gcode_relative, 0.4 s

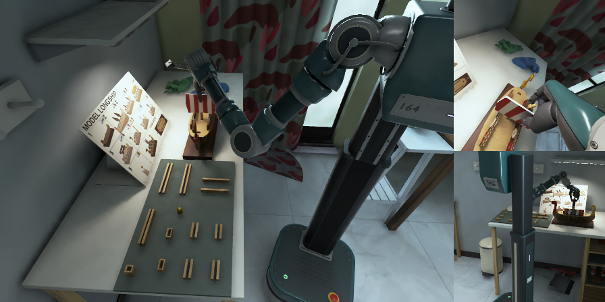R -114 -656 206, -3 -3 -100, -94 -34 4, 10, tips 15 29 124, 15 63 126, 7 45 63, -10 43 56, -22 42 50. Base. Camera 653 -196 695, -68 -30 -67, -41 91 1

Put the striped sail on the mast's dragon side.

G91 G1 X0.4 Y0.1 Z19.6 A0.0 B0.0 C0.0 S22.7
M100 (thumb) 0.0 -10.4 0.2
M100 (index) 0.0 10.2 0.2
M100 (middle) 0.0 -1.5 3.1
M100 (ring) 0.5 0.0 2.8
M100 (little) -0.4 -1.0 3.1
